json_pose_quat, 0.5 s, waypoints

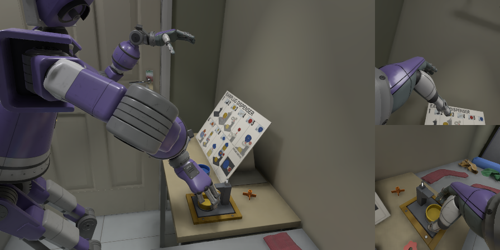R 430 -351 49, 36 6 -93, 18 -98 0, 64, tips 15 7 125, 23 87 125, 6 86 125, -10 40 65. L 563 139 452, 37 -83 -41, -85 -11 -52, 96, tips 15 12 123, 21 -106 124, 4 -106 125, -13 -107 122. Base. Camera 102 -815 532, 43 81 -40, 89 -45 6
{"right": {"position": [0.430, -0.351, 0.049], "rotation": [0.016, -0.979, -0.087, -0.185], "gripper": 0.064, "thumb": [0.015, 0.007, 0.125], "index": [0.023, 0.087, 0.125], "middle": [0.006, 0.086, 0.125], "ring": [-0.010, 0.040, 0.065]}, "left": {"position": [0.563, 0.139, 0.452], "rotation": [0.146, 0.534, -0.650, 0.521], "gripper": 0.096, "thumb": [0.015, 0.012, 0.123], "index": [0.021, -0.106, 0.124], "middle": [0.004, -0.106, 0.125], "ring": [-0.013, -0.107, 0.122]}, "base": [0.000, 0.000, 0.000]}

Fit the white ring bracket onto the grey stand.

{"right": {"position": [0.416, -0.257, 0.063], "rotation": [0.012, -0.985, -0.114, -0.126], "gripper": 0.067, "thumb": [0.015, 0.006, 0.125], "index": [0.023, 0.088, 0.125], "middle": [0.006, 0.088, 0.125], "ring": [-0.010, 0.040, 0.066]}, "left": {"rotation": [0.145, 0.534, -0.650, 0.522]}}
